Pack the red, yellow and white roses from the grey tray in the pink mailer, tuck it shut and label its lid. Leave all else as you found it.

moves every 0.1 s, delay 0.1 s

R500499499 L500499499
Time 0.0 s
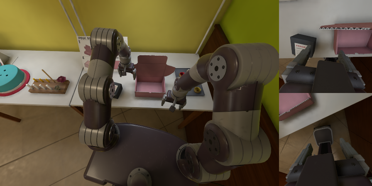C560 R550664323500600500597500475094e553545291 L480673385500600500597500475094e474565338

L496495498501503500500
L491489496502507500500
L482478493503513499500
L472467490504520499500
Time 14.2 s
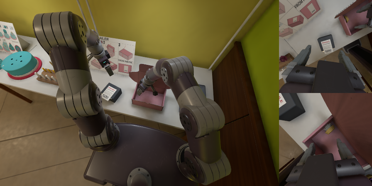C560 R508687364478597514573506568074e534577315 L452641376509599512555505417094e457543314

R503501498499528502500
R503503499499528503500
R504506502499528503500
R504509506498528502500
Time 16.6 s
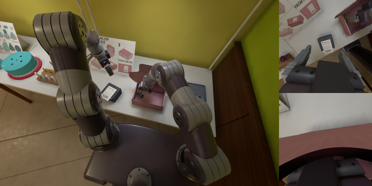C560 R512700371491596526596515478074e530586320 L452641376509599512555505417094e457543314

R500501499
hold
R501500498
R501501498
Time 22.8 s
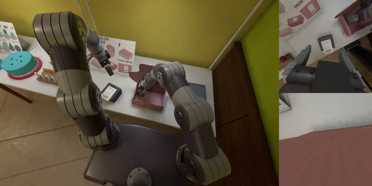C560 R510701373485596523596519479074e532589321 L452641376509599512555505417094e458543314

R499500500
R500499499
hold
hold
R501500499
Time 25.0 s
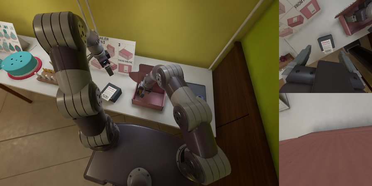C560 R510703373485596523596520479074e532591321 L452641376509599512555505417094e457543314

R501501499500500501497
hold
R502500498501500501497
R503500498501500502500
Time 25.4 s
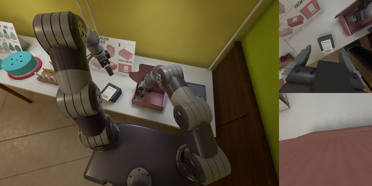C560 R510703373484596523596521479067e532591321 L452641376509599512555505417094e457543314

R503500498501500503497
R502500499501500504500
R501500498501500504497
R501500498501500505500
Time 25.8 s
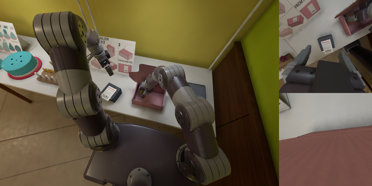C560 R510703373479595525594526480061e534592320 L452641376509599512555505417094e457543314

R502499499501500505497
R503500498501500506500
R503500498502500506497
R502500498502500507500
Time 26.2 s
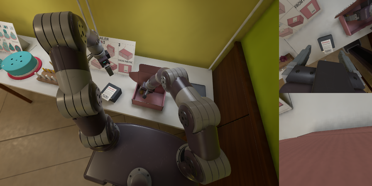C560 R511704373472592526592534480056e538594318 L452641376509599512555505417094e457543314

R503501498502500507497
R504500498502500507500
R505501498502500507497
R505501498501500506500
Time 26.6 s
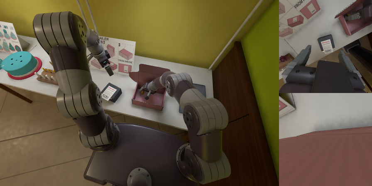C560 R512704373462588529588544482050e543598314 L452641376509599512555505417094e457543314

R506501497501500506497
R506501497502500506500
R506501497502501506497
R505501497501500505500
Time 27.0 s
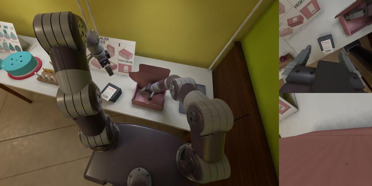C560 R514704372454583531583553483045e548601312 L452641376509599512555505417094e457543314

R505501498500500503497
R505501498500500502500
R506500497
R506501497
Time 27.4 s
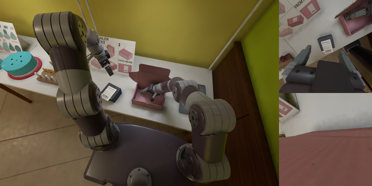C560 R516704371450580532580557483042e550603311 L452641376509599512555505417094e457543314

R505502498
R504502498
R502502498500500499497
hold
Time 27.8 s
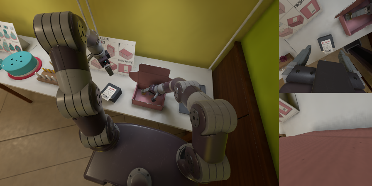C560 R518704371449580532580558484043e551603311 L452641376509599512555505417094e457543315

hold
hold
hold
R501497499
R501494499
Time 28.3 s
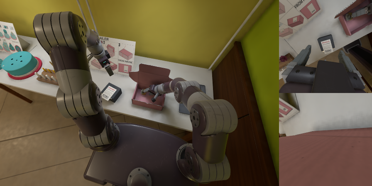C560 R518704371449580532580558484040e551602311 L452641376509599512555505417094e457543315

R500491499499500496500
R499490498498500493510
R498490499497500490500
R498492500496500487512
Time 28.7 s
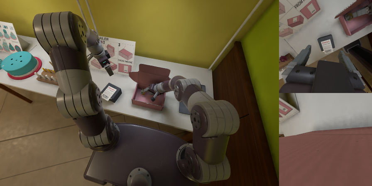C560 R518701371453583531583553483050e549598311 L452641376509599512555505417094e457543314

R496495501496500485500
R495497501496500484512
R495497501496500484500
R496497500497500486500
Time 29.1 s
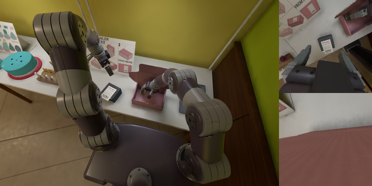C560 R516699372474593525593531480074e539588318 L452641376509599512555505417094e457543314

R496498500498500490500
R496499500498500493500
R498499499499500496500
hold
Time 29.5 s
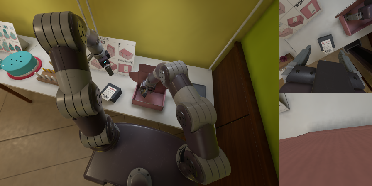C560 R514699372487597522596518479074e534586321 L452641376509599512555505417094e458543314

R501499499
hold
R501500499
R500503500
R499507501
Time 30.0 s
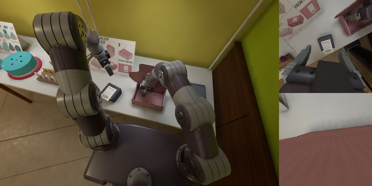C560 R514699372488597522596517479074e533587321 L452641376509599512555505417094e457543314

R498510501
R500510499
R502508498
R503506498
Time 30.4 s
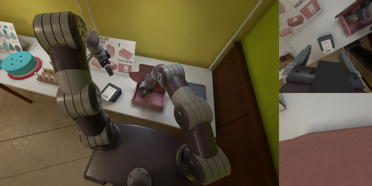C560 R513703373488597522596517479074e533591322 L452641376509599512555505417094e457543314

R505503498501500501500
R506501497501500502500
R507499497501500504500
R507499497501500505500
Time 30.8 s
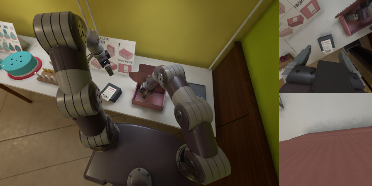C560 R515705372486596523596519480074e535592322 L452641376509599512555505417094e457543314

R508499497502500506500
R508499497502500506500
R509499497501500506500e513503496
R508500497501500506500e512504496 Le500500500
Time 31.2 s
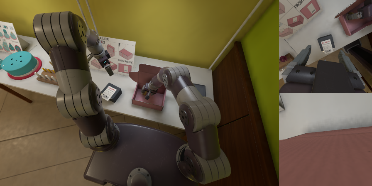C560 R518705371479595525594526480074e539592320 L452641376509599512555505417094e457543314

R508501496501500505500
R508501497502500504500
R508500497501500504500
R507500497501500503500
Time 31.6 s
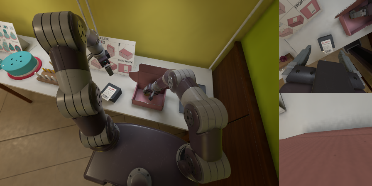C560 R521705371472592527592534480074e544594318 L452641376509599512555505417094e457543314

R507499497
R506498497
hold
R502498498
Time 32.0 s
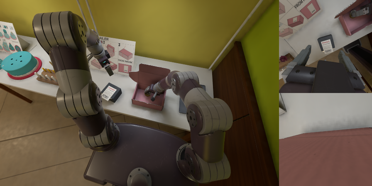C560 R523705370469591527591536481074e547595316 L452641376509599512555505417094e457543314

hold
R501499499
R501498499
R500491497
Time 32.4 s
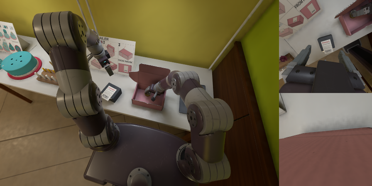C560 R524705370469591527591536481074e547594316 L452641376509599512555505417094e457543314

R500481494499500500500
R500468485495500498500
R503459475491499495500
R517462469490494492500
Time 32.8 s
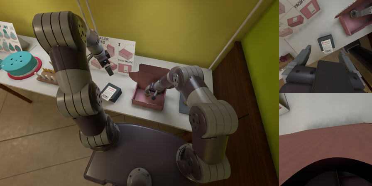C560 R524693364472594521592532479074e546580314 L452641376509599512555505417094e457543314

R535473468491488491500
R550486472495484492500
R559495477499481494500
R561500480501480495500
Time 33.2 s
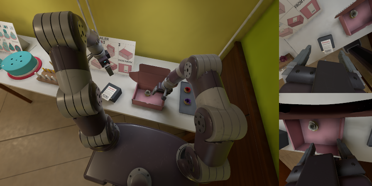C560 R543685353480597511598521498074e555570311 L452641376509599512555505417094e457543314

R563500482501480495500
R562500492502480495500
R561501504502479495500
R557504520502479494500
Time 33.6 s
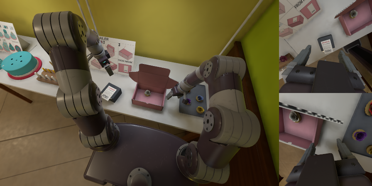C560 R569685351483598508595514527074e570570310 L452641376509599512555505417094e457543314

R552507532502480494500
R548509540503480494500
R546509543503480495500
R543509543503481495500
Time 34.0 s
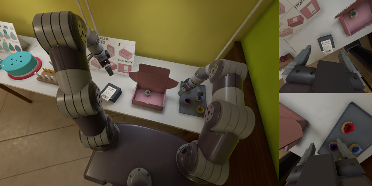C560 R589689367487599507584507555074e580583316 L451641376509599512555505417094e457543314

R540508540504483495500
R531507531503487496500
R520504520502491497500
R510502509
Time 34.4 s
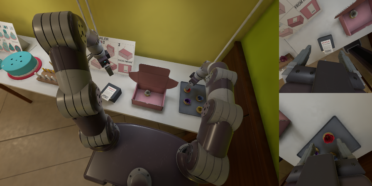C560 R602692380490599507571502570074e585598321 L451641376509599512555505417094e457543314

hold
hold
R500499499
R500500500
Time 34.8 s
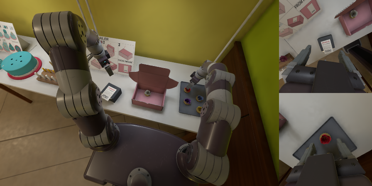C560 R603692381491599508571501571074e585599321 L451641376509599512555505417094e457543314

R500507499
R500515498
R500523497
R500528497
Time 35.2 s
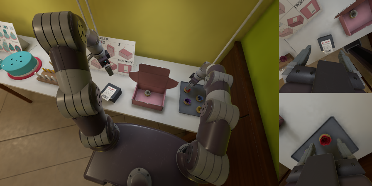C560 R603698381491599508571501571074e586604322 L451641376509599512555505417094e457543314

R500528497
R500523499501500500497
R500519499
R500515499
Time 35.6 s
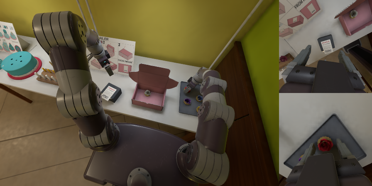C560 R603709380491599508570501571071e586614322 L451641376509599512555505417094e457543314

R500508499501500499497
R500502499
R500499499500500500497
hold
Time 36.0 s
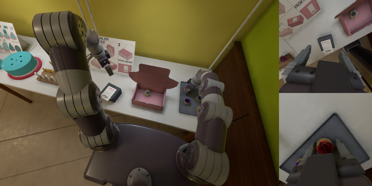C560 R603711380491599509570500571065e586616322 L451641376509599512555505417094e457543314

R500499499500500500497
hold
R500498499500500500497
hold
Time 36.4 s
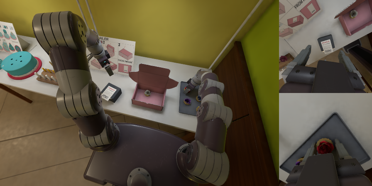C560 R603711380491599508570500571059e586616322 L451641376509599512555505417094e457543314

R500499499501500500497
hold
R500499499500500500497
hold
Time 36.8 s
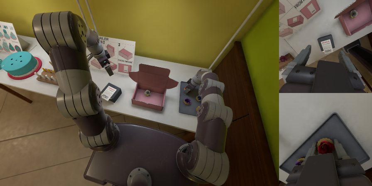C560 R603711380491599509570500571054e586616322 L451641376509599512555505417094e457543314

R499499499500500500497
R499497499
R500489499
R499479498
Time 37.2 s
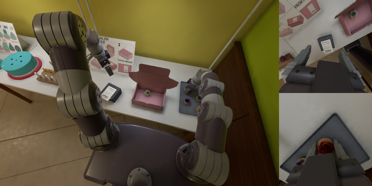C560 R603710380491599509570500571053e586614322 L451641376509599512555505417094e457543314

R495466492500498500500
R488458484500496500500
R477464469500493500500
R467476455499491500500
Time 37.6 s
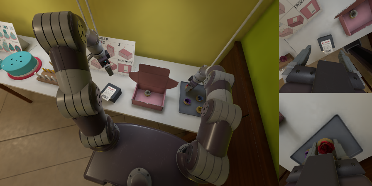C560 R600697376491599509568499574053e585600320 L451641376509599512555505417094e457543314

R461483448499489500500
R460485448499488501500
R458486450498488501500
R455487454498487501500
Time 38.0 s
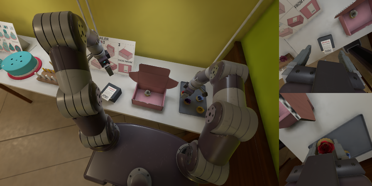C560 R581689353490599508554499584053e575575311 L451641376509599512555505417094e457543314

R447490467499486501500
R440492482499486501500
R438495500499487500500
R438498513499488501500
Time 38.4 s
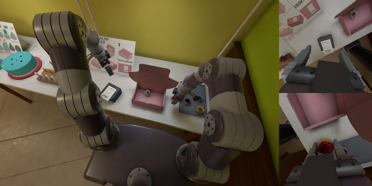C560 R558686346490599505536499593053e561568308 L452641376509599512555505417094e457543315

R438500520499488501500
R439500522500488501500
R438499522500488501500
R438499522500488501500
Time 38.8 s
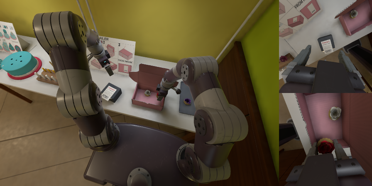C560 R532686354489599502520500598053e545573312 L452641376508599512555505417094e457543314

R440499521500489501500
R445499520501490502500
R458499515501492502500
R473500509501494501500
